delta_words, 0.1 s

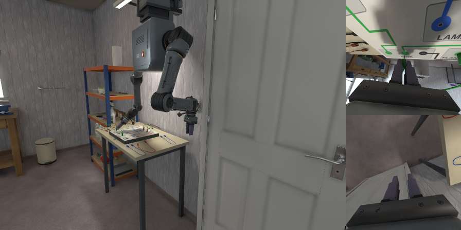R 123 366 1168, -5 100 0, -49 -3 87, 25. L -535 477 1642, -67 71 -24, 34 -1 -94, 11. Base. Camera 1355, 0 20 98, 100 -2 0

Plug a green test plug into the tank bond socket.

R right 0 L down 7 tipaway 0 close 11
